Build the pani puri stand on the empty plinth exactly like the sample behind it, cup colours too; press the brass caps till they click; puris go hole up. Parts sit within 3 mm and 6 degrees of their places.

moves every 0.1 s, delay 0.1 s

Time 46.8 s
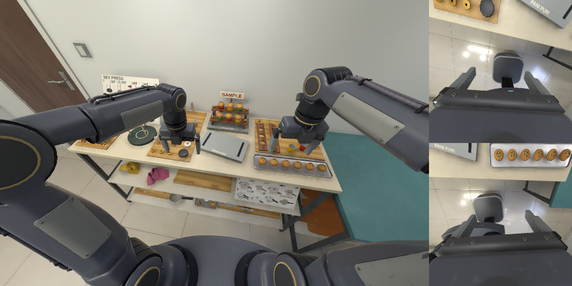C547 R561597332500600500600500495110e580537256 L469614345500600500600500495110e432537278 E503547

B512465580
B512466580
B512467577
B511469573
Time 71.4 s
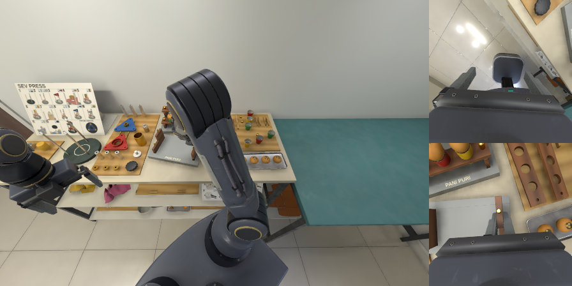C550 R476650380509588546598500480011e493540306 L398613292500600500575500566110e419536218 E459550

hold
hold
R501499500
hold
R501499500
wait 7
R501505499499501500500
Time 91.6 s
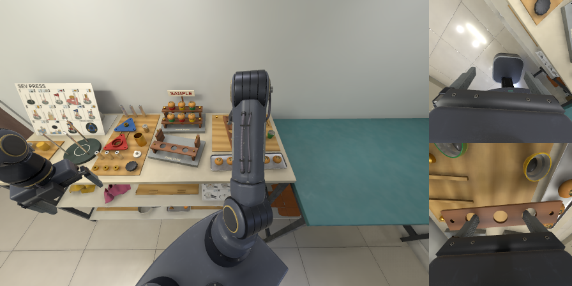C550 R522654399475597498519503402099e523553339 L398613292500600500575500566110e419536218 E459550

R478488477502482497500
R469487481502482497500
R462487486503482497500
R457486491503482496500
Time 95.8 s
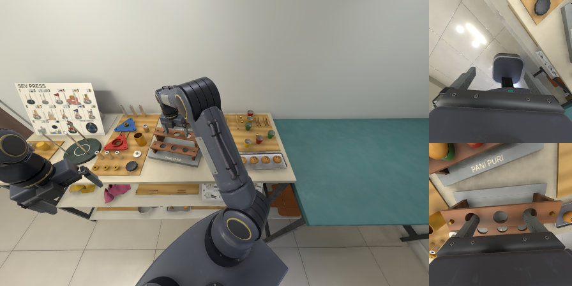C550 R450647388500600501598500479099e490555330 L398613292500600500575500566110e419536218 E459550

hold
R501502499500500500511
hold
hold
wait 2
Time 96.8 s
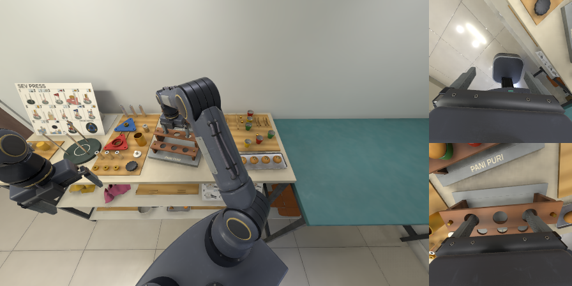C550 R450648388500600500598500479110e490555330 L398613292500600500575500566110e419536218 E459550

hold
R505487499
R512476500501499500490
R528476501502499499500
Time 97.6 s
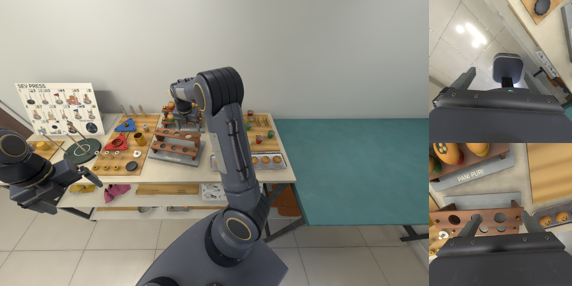C550 R469640389500600506598501483085e502546326 L398613292500600500575500566110e419536218 E459550

R553504504504498499490
R551505509504497499500
R548506517504497499488
R540506529504497499500
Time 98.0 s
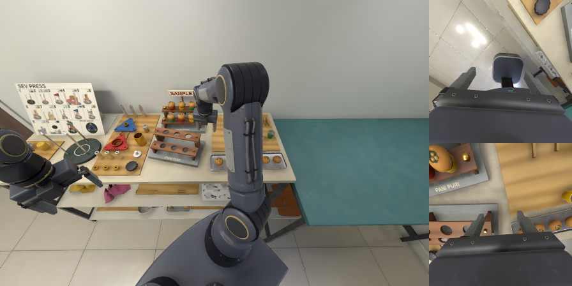C550 R494643394501599512599501487061e516543324 L398613292500600500575500566110e419536218 E459550

R532506539505497499491
R519506545505497499500
R510505550505498499492
R503505552504498500500
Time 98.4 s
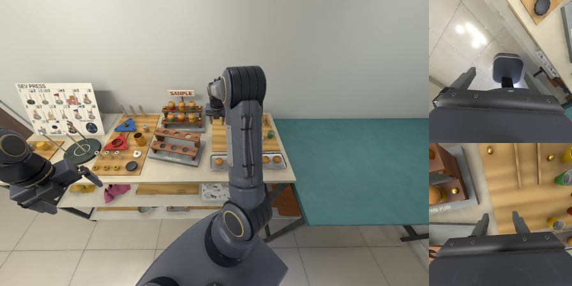C550 R504645411501598518600500491046e516548332 L398613292500600500575500566110e419536218 E459550

R500505553504498500493
R499505551504498500500
R498506550504498500491
R498510546504497499500
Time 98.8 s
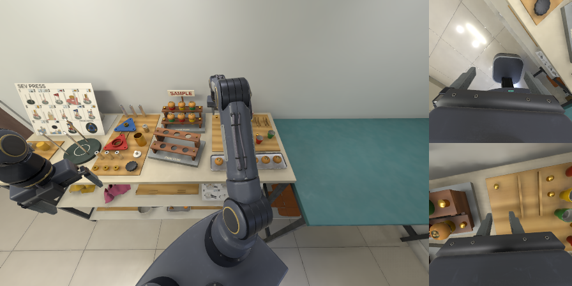C550 R504648434501597523600500494030e513562346 L398613292500600500575500566110e419536218 E459550

R499514539504498499500
R499516526503499500500
R499515512
R499508503
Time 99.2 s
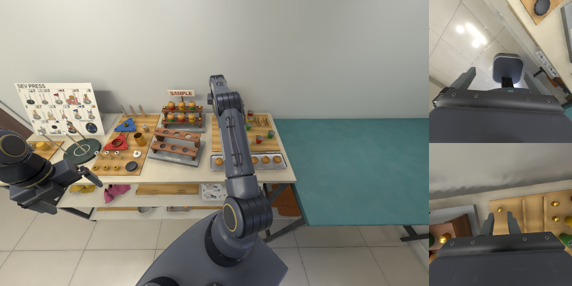C550 R504655449501596527600500496028e511579356 L398613291500600500575500566110e419536217 E459550

R499502500
R500499499501500500500
hold
hold
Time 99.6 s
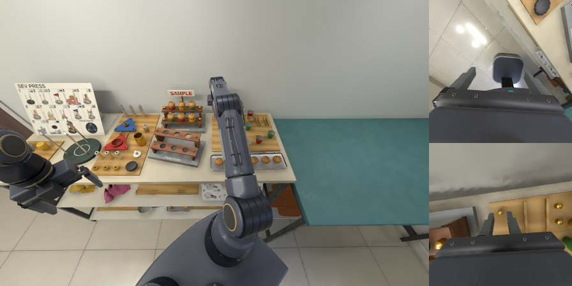C550 R504656450501596528600500497028e511581358 L398613291500600500575500566110e419536218 E459550

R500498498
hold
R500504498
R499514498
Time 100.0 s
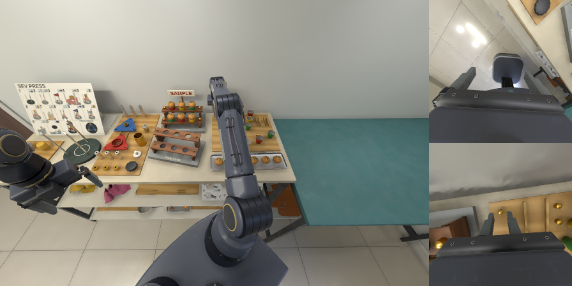C550 R504656450501596528600500497028e511581357 L398613291500600500575500566110e419536218 E459550

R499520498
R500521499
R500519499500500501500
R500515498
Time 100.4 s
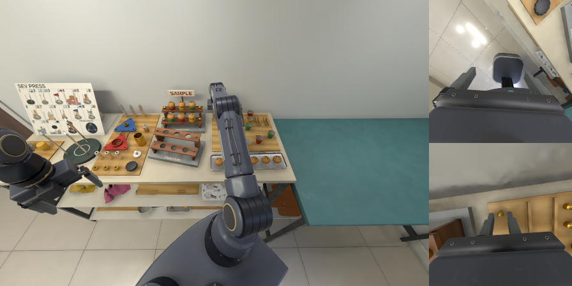C550 R503665449501596528600500497028e511584359 L398613291500600500575500566110e419536218 E459550

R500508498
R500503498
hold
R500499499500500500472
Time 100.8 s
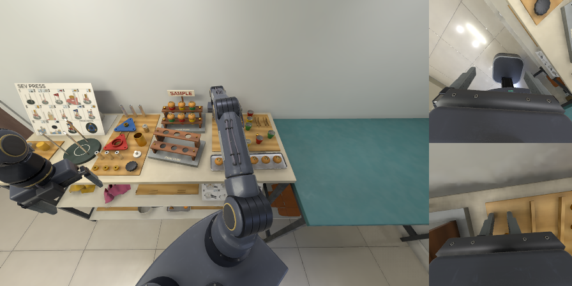C550 R503669449501596528600500497028e511586359 L398613291500600500575500566110e419536218 E459550

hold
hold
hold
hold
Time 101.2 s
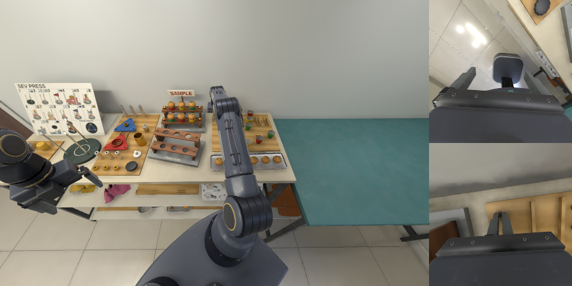C550 R503669449501596527600500497000e511586360 L398613291500600500575500566110e419536218 E459550

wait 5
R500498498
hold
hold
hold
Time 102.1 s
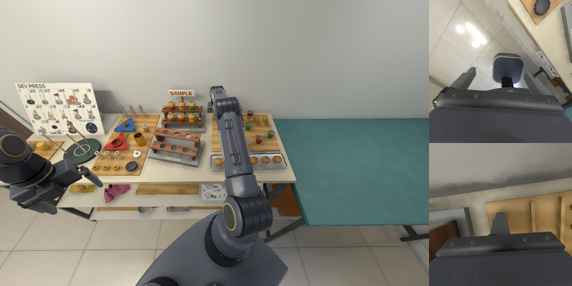C550 R503668449501596528600500497000e511586359 L398613291500600500575500566110e419536218 E459550

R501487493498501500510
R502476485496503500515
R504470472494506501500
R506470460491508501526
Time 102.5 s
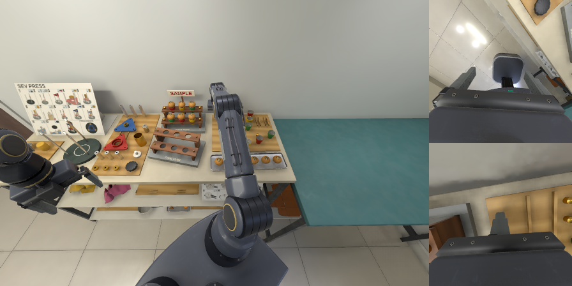C550 R504662445501597524600500493000e511582358 L398613291500600500575500566110e419536218 E459550

R507475457489508501500
R507485460489508501509
R505498471492506501500
R502507483496504500500
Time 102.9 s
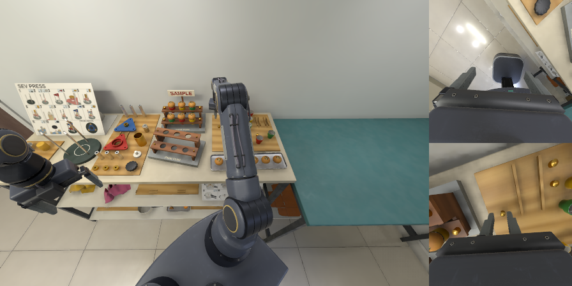C550 R507654429501600509598500482028e513568351 L398613292500600500575500566110e419536218 E459550

R501507492
hold
hold
hold
R500509499
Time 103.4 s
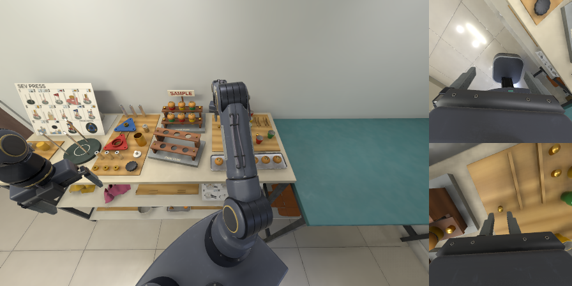C550 R507657426502600507598500479028e513567350 L398613292500600500575500566110e419536218 E459550

R500519498500500501500
R500523498
R500521499
R500517499
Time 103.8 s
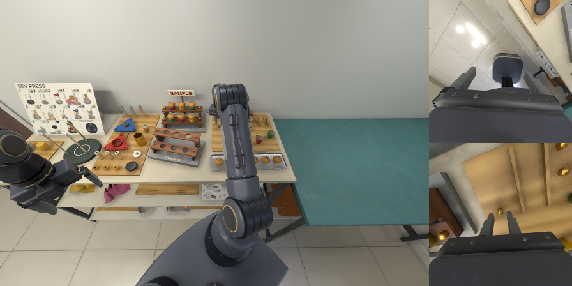C550 R507663426501600507598501479028e513570352 L398613292500600500575500566110e419536218 E459550

R500512498
R500505499
hold
R500499499
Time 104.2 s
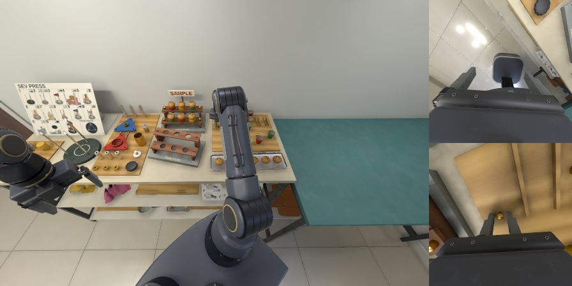C550 R507669426501600507598501479028e512572353 L398613291500600500575500566110e419536218 E459550

R500499498500500500472
hold
hold
hold
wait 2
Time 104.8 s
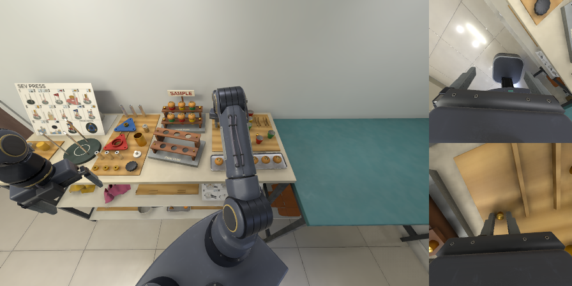C550 R507669426501600507598501479015e512572353 L398613291500600500575500566110e419536218 E459550

hold
hold
R500486494e497491494
R501473485
R501468470
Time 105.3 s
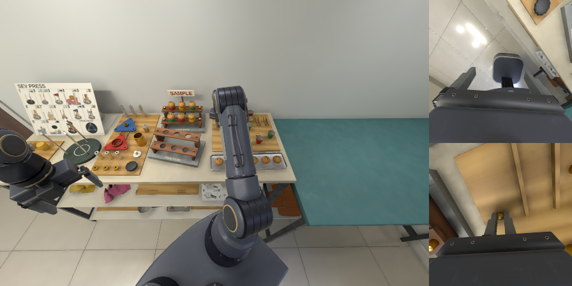C550 R507666424501600507598501479015e512567350 L398613291500600500575500566110e419536217 E459550

R500472456
R494477451
R486480452
R472480460
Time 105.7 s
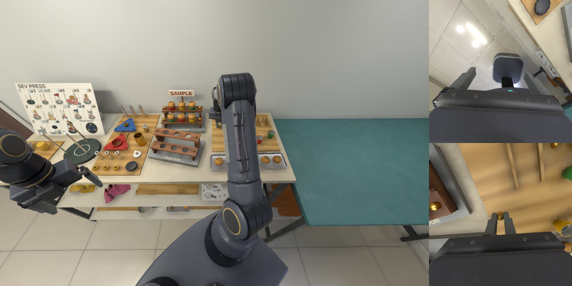C550 R506656409500600507598501479015e514554339 L398613292500600500575500566110e419536218 E459550

R460480471
R451481483
R448483491
R447484496
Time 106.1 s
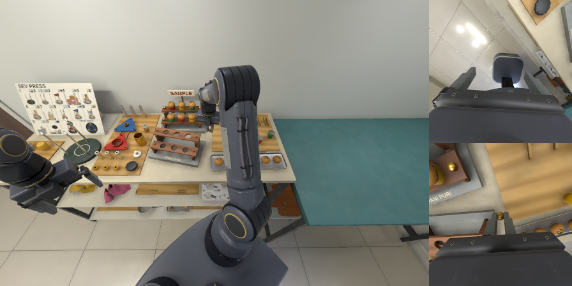C550 R490647396501600507598501479015e511546329 L398613292500600500575500566110e419536218 E459550

R446484498
R447484498500500500500
R447485498
R447485499
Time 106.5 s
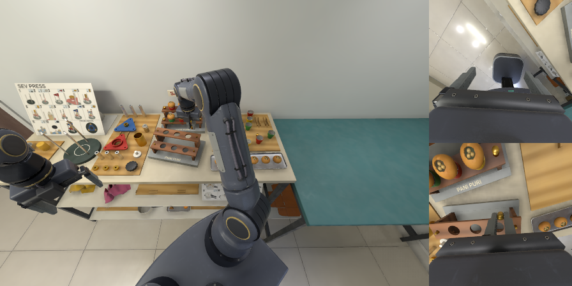C550 R467640395501600507598500479015e500549328 L398613292500600500575500566110e419536218 E459550

R448485499
R448485498
R448486498
R450491498
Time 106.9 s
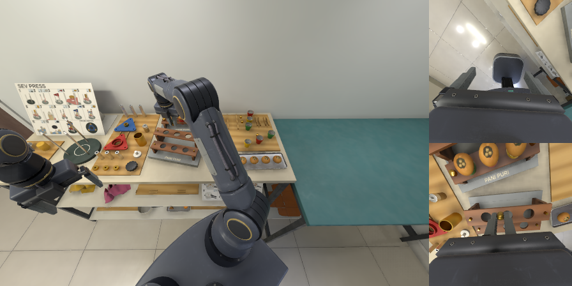C550 R443634394501600507598500479015e487555329 L398613292500600500575500566110e419536218 E459550

R455497499
R469506499
R484512499
R494508499
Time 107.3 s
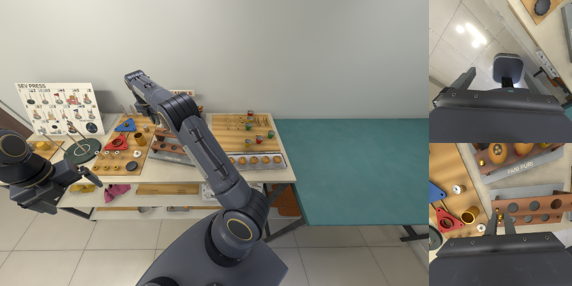C550 R425633394501600507598500479015e476567331 L399613292500600500575500566110e419536218 E459550

hold
hold
hold
R501500500
hold
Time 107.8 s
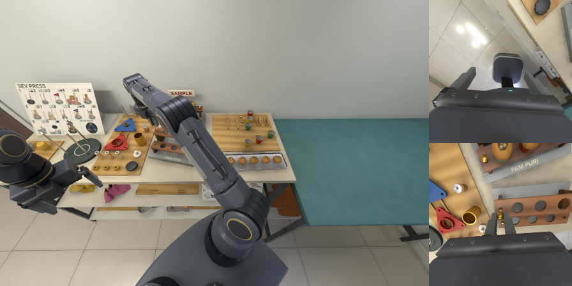C550 R423635394501600507598501479015e474568332 L398613291500600500575500566110e419536218 E459550

hold
hold
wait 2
R502507498
R502515498
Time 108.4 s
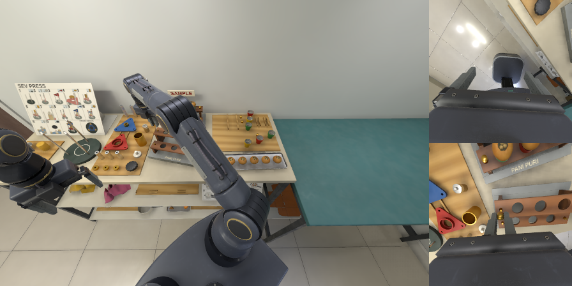C550 R423636394501600507598501479015e474569332 L398613291500600500575500566110e419536218 E459550

R502516498500499499500
R501514499
R501512499
R501510499
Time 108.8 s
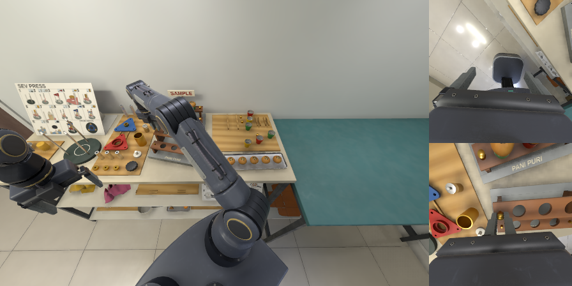C550 R423643394502600507598499480015e474570332 L398613291500600500575500566110e419536218 E459550

hold
R501501499
hold
hold
R501500499500500500510
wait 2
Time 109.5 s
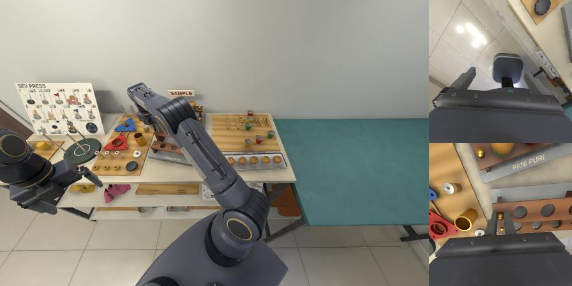C550 R423645393502600507598500480015e473570332 L398613292500600500575500566110e419536218 E459550

hold
hold
hold
R501496500499500500500
